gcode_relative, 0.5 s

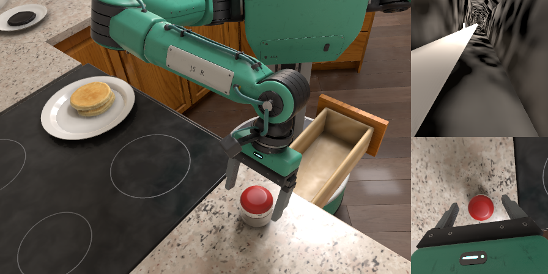R 684 -167 219, 26 -23 -94, -65 -76 1, 96. L 647 250 353, 0 0 -100, 0 -100 0, 110. Camera 1059 -183 788, -68 -10 -73, -4 99 -10

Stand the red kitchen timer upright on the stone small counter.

T1 G91 G1 X0.0 Y0.8 Z41.4
T2 G91 G1 X0.0 Y0.1 Z0.0
